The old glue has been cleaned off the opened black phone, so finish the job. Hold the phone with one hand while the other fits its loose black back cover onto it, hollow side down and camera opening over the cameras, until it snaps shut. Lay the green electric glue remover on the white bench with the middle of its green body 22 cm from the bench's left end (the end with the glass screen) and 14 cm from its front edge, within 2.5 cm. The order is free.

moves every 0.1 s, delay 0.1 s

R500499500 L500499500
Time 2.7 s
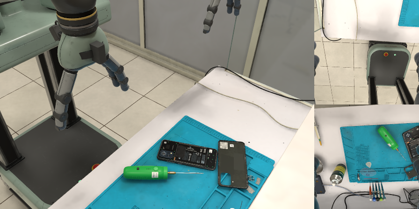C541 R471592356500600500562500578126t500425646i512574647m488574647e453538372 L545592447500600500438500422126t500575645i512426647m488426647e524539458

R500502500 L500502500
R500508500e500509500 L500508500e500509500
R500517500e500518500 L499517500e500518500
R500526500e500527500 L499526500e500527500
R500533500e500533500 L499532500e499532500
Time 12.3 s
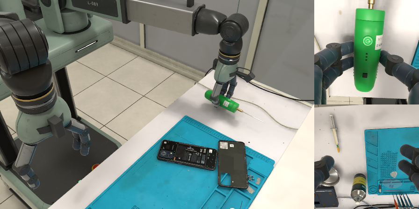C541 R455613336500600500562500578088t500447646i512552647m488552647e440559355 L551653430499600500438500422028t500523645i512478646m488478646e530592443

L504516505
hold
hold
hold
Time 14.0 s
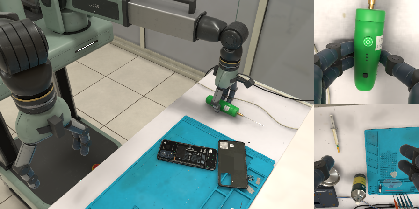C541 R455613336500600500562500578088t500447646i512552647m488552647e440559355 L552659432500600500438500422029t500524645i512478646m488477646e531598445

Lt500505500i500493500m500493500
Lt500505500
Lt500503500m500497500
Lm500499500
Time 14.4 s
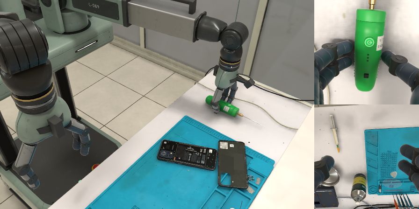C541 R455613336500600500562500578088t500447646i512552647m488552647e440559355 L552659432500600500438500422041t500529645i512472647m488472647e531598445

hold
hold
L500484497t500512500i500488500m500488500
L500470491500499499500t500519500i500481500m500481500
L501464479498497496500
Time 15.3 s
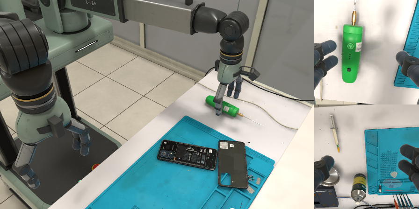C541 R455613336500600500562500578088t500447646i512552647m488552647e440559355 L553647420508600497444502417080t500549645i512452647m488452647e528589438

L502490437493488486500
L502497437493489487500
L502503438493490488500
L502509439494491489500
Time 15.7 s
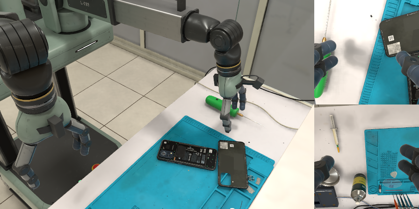C541 R455613336500600500562500578088t500447646i512552647m488552647e440559355 L554645400523597492455503411080t500549645i512452647m488452647e522587424

L502513440494491489500
L502515440494491489500
L502515443495491490500
L501511458496494493500
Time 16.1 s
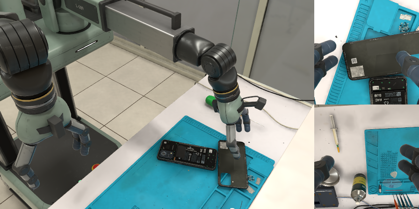C541 R455613336500600500562500578088t500447646i512552647m488552647e440559355 L555649381536593489465503406080t500549645i512452647m488452647e517592408

hold
hold
hold
hold
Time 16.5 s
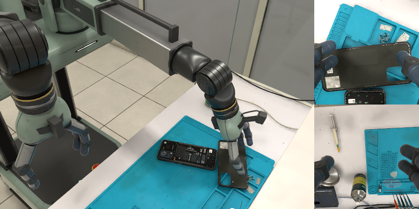C541 R455613336500600500562500578088t500447646i512552647m488552647e440559355 L556651373540591489469502405080t500549645i512452647m488452647e515596399

hold
Lt500501500i500499500m500499500
Lt500509500i500491500m500491500
Lt500528497i500473497m500473497
Lt500540488i500459489m500459489
Lt500539483i500460485m500460485
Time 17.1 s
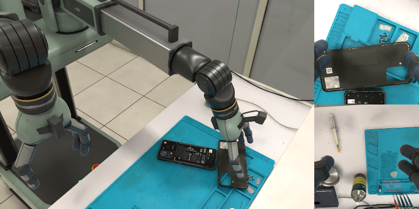C541 R455613336500600500562500578088t500447646i512552647m488552647e440559355 L556651373540591488469502405115t500567645i512435646m488435646e515596399

Lt500527484i500471485m500471485
Li500484490m500484490
Lt500508493
Lt500506495
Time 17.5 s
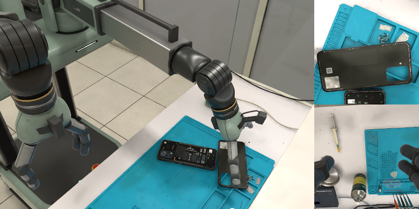C541 R455613336500600500562500578088t500447646i512552647m488552647e440559355 L556651373540591488469502405126t500599629i512399630m488399630e515596399

Lt500502498
L500500500t500495504i500506503m500506503
L501508502
L501516503t500495504
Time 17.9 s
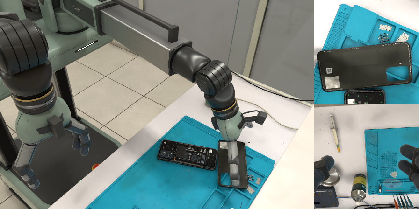C541 R455613336500600500562500578088t500447646i512552647m488552647e440559355 L556651373540591488469502405126t500600628i512401631m488401631e515596399

L502521503t500495504i500505502m500505502
L501522503i500502501m500502501
L501518502i500502501m500502501
L500515501
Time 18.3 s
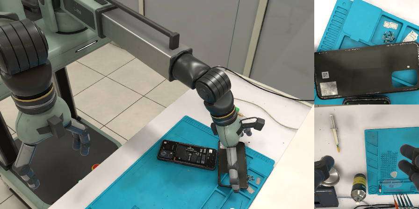C541 R455613336500600500562500578088t500447646i512552647m488552647e440559355 L556658374540591488469502405126t500595632i512407634m488407634e515601400

L500510501
hold
hold
hold
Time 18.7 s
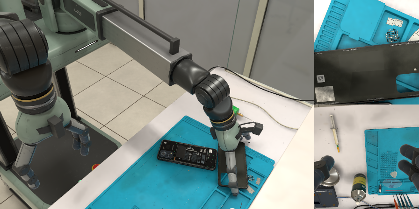C541 R455613336500600500562500578088t500447646i512552647m488552647e440559355 L556661374540591488469502405126t500594633i512407634m488407634e515604400

hold
Lt500495504i500506504m500506504
hold
L500499499t500495504i500505504m500505504
Lt500495504i500504503m500504503
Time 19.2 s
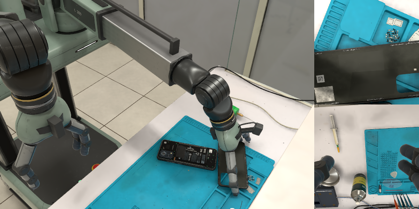C541 R455613336500600500562500578088t500447646i512552647m488552647e440559355 L556661374540591488469502405126t500591635i512412637m488412637e515604400

Lt500498501i500499500m500501500
Lt500497502i500501500m500502501
Lt500497501
Lt500495503i500503502m500504503
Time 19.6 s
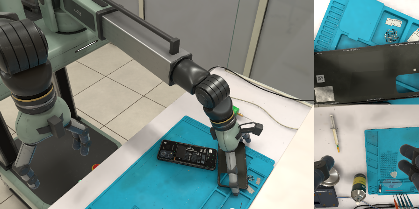C541 R455613336500600500562500578088t500447646i512552647m488552647e440559355 L556661374540591488469501405126t500590636i512413639m488411637e515604400

Li500502501m500505503
Lt500496502
hold
hold
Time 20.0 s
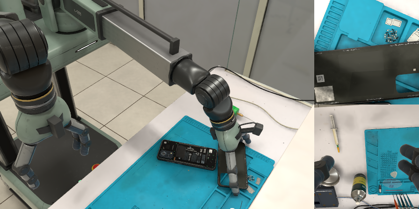C541 R455613336500600500562500578088t500447646i512552647m488552647e440559355 L556661373540591488469501405126t500589637i512416640m488412638e515604400

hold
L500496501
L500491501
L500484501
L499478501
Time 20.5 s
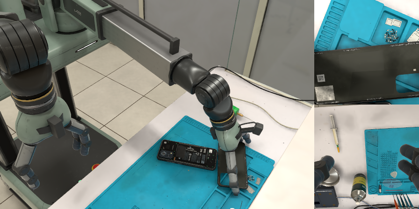C541 R455613336500600500562500578088t500447646i512552647m488552647e440559355 L556660374540591488469502405126t500589637i512416640m488413638e515604400

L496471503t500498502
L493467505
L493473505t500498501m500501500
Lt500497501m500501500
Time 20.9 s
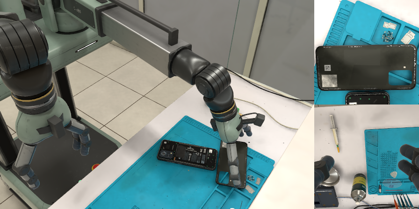C541 R455613336500600500562500578088t500447646i512552647m488552647e440559355 L555653374540591488469502405126t500586638i512416640m488415640e514597401

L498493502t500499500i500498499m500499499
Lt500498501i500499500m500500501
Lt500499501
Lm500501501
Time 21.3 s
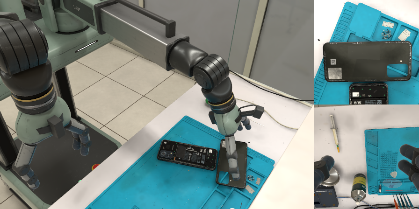C541 R455613336500600500562500578088t500447646i512552647m488552647e440559355 L554649375540591488469502405126t500584639i512415639m488415639e513594401

Li500501500
Lt500503499i500499500m500499500
Lt500505497i500497499m500497499
Lt500510493i500491495m500491495
Lt500514488i500486491m500485490
Lt500514488i500486490m500485489
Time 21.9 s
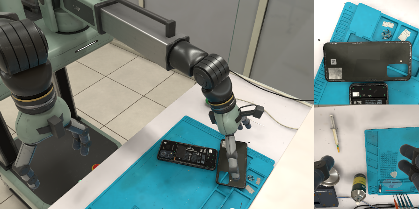C541 R455613336500600500562500578088t500447646i512552647m488552647e440559355 L554649375540591488469502405126t500588637i512411638m488413639e513594401

Lt500509492
hold
hold
hold
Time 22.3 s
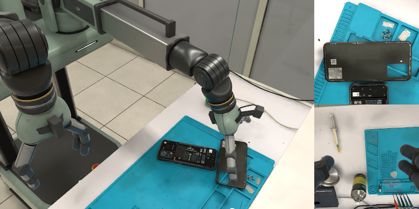C541 R455613336500600500562500578088t500447646i512552647m488552647e440559355 L554649375540591488469502405126t500602626i512398629m488400630e513594401

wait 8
L504507499501501499500t500495505i500506504m500506504
L508514497501502499500
L508520496t500495504i500506503m500506503
L507521497t500499501i500501500m500500499
L503520499t500496503i500502501m500501501
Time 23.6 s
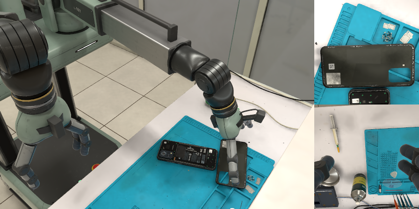C541 R455613336500600500562500578088t500447646i512552647m488552647e440559355 L556652374541591488467503406126t500597630i512404633m488405633e515597401

L501519500t500497503i500502501m500501501
L500516500t500498501i500503502m500503502
L500514500i500501500m500499499
L500509500t500499500i500501500m500501500
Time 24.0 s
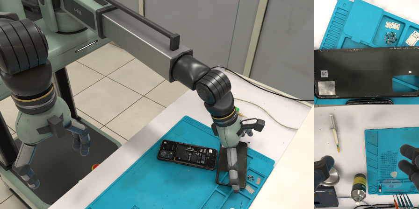C541 R455613336500600500562500578088t500447646i512552647m488552647e440559355 L557659374541591488467503406126t500594633i512407634m488407634e516602400

hold
L500501501t500500501i500499500
Lt500500501
hold
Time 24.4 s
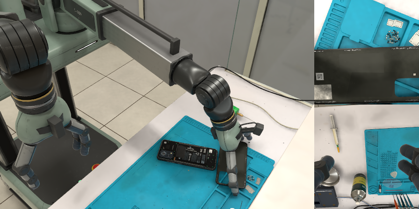C541 R455613336500600500562500578088t500447646i512552647m488552647e440559355 L557661374541591488467503406126t500594633i512408634m488408634e516604400

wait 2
Lt500494504i500504503m500505504
L500499500
L500499499t500494504m500505504
Lt500499500i500502501m500501500
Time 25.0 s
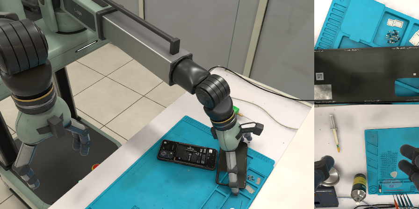C541 R455613336500600500562500578088t500447646i512552647m488552647e440559355 L557661374541591488467502406126t500592635i512410637m488412638e516604400

L500500500t500497502i500504502m500502501
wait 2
Lt500497502
Li500501501
hold
Lm500502501
Lt500496502
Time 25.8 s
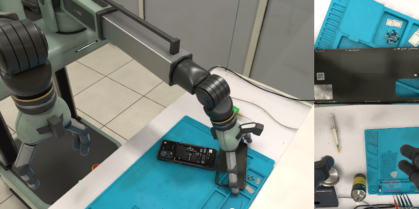C541 R455613336500600500562500578088t500447646i512552647m488552647e440559355 L557661374541591488467502406126t500590635i512415640m488413638e516604400

Li500501500
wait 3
L500499500
hold
hold
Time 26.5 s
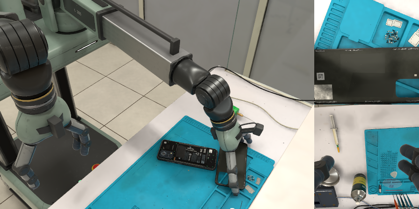C541 R455613336500600500562500578088t500447646i512552647m488552647e440559355 L557661374541591488467502406126t500590635i512416639m488413638e516604400

hold
hold
L500496500
L500491500
